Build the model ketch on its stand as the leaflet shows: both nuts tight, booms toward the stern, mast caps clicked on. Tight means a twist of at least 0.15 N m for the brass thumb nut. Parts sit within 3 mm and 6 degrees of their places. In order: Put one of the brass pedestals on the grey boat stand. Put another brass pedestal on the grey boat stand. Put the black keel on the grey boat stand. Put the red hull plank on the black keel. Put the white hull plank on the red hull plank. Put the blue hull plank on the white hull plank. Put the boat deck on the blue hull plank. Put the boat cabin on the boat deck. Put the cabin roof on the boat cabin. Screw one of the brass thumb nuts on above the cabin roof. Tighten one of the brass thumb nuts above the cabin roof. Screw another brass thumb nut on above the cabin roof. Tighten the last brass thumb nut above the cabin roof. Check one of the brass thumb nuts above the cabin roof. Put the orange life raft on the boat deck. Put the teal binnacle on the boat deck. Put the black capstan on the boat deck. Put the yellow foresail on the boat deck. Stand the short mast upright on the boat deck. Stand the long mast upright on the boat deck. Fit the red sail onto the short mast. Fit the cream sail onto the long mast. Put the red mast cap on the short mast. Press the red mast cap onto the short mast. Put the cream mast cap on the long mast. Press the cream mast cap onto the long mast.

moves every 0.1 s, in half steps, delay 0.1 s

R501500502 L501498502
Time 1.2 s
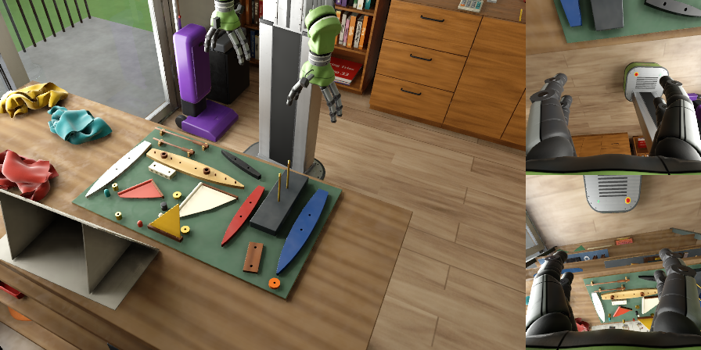C543 R470668578500600500582500443126t518426647i518574647m482574647r482426647e463633650 L538676511500600500417500556126t518574647i518426647m482426647r482574647e543636585

B503502501
B511508505
L500500500 B522516509
B533524514
B541530517
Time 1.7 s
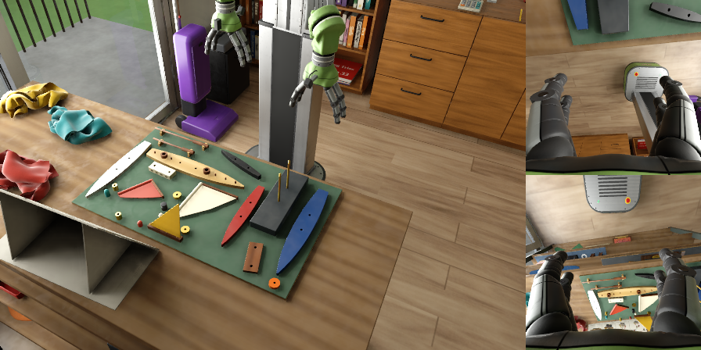C543 R471668569500600499584499446126t518426647i518574647m482574647r482426647e463633638 L541675503500600499416501554126t518574647i518426647m482426647r482574647e545636575

R501502485 B546535519
B549537520
B549537521
B545534520
B540529517
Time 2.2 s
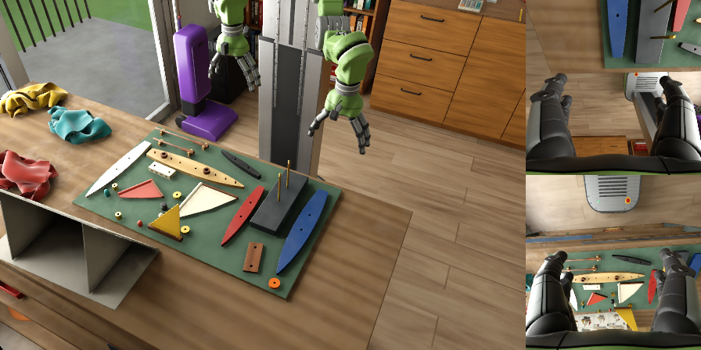C543 R480668530500600501588500452126t518426647i518574647m482574647r482426647e466633602 L555677471500600501412500548126t518574647i518426647m482426647r482574647e552636545

B532523513
B522517509
B511509505
hold
hold
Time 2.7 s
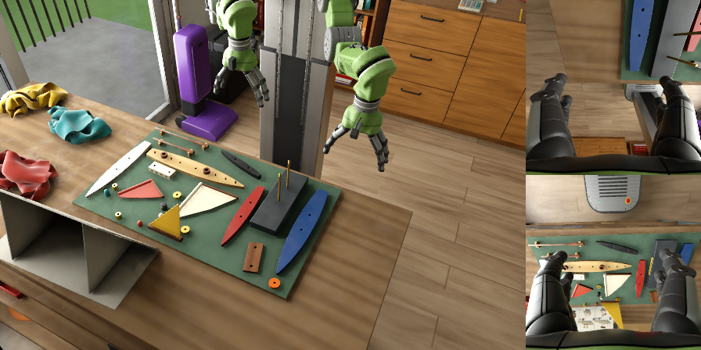C543 R484668517500600501589500455126t518426647i518574647m482574647r482426647e468633588 L560676459500600501411500545126t518574647i518426647m482426647r482574647e556636534

hold
hold
hold
hold
hold
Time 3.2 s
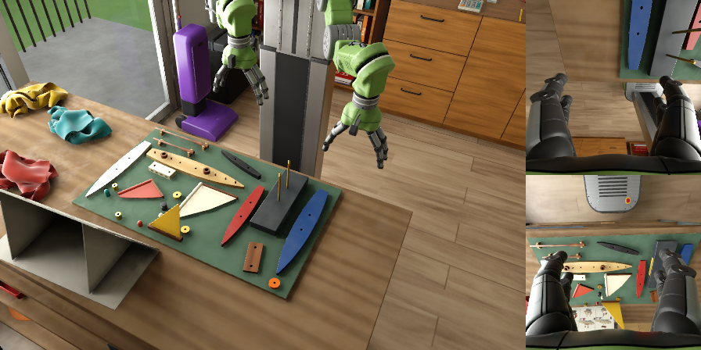C543 R484668517500600500589500455126t518426647i518574647m482574647r482426647e468633588 L560676460500600500411500545126t518574647i518426647m482426647r482574647e556636533

hold
hold
hold
hold
hold
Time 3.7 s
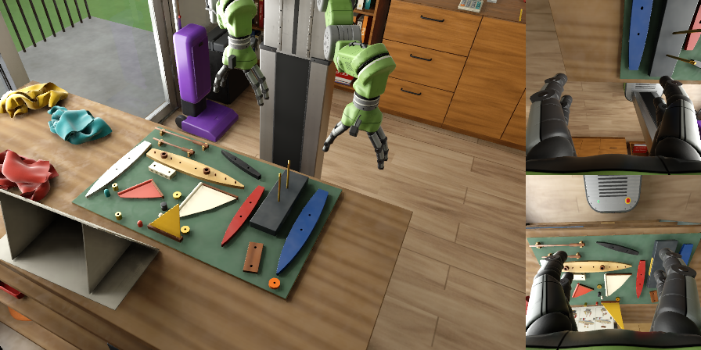C543 R484668518500600500589500455126t518426647i518574647m482574647r482426647e468633588 L560676460500600500411500545126t518574647i518426647m482426647r482574647e556636533

hold
hold
hold
hold
hold
hold
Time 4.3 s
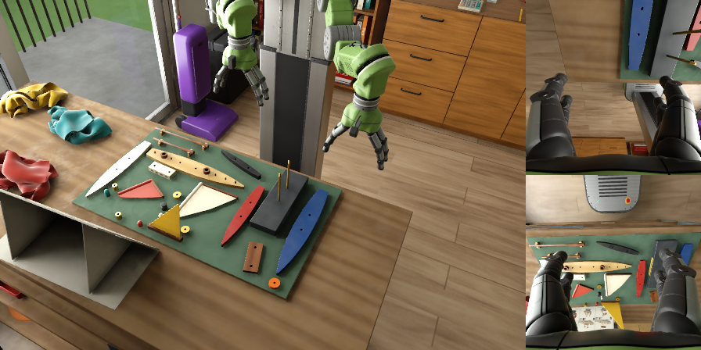C543 R484668518500600500589500455126t518426647i518574647m482574647r482426647e468633588 L560676460500600500411500545126t518574647i518426647m482426647r482574647e556636533

R499498504
hold
hold
hold
R488504493498492500500t500505500i500495500m500495500r500505500 L503484489495508503500t500494500i500506500m500506500r500494500
R475512481497484503500t500511500i500489500m500489500r500511500 L509468471485516506500t500489500i500511500m500511500r500489500
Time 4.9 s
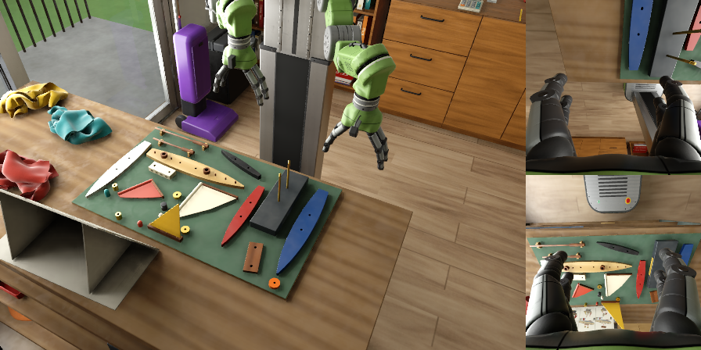C543 R483668518500600500590500455126t518426647i518573647m482573647r482427647e468633588 L560676460500600500411500546126t518574647i518426647m482426647r482574647e556636533

R458522469495472505500t500511500i500489500m500489500r500511500 L518448456473528509500t500489500i500512500m500512500r500488500e510494489
R445528458492460510500t500509499i500489499m500489499r500511499e500510490 L526430446464540511500t500491500i500511500m500511500r500489500e515498486
R437530451491450513500t500506500i500489500m500489500r500511500 L531418449455548511500t500494500i500511500m500511500r500489500
R434532450491444514500t500505500i500489500m500489500r500511500 L531416458449550508500t500495500i500511500m500511500r500489500
R434530450490440517500t500506500i500488500m500488500r500512500 L532418470444548505500t500495500i500511500m500511500r500489500
